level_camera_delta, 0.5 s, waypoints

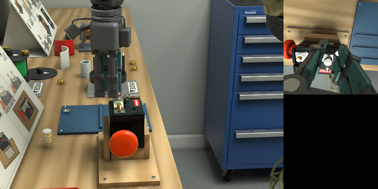R -71 371 955, 0 100 0, 13 0 99, 25. Camera 525, 0 38 93, 100 0 0

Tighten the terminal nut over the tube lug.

R507500488499416500500
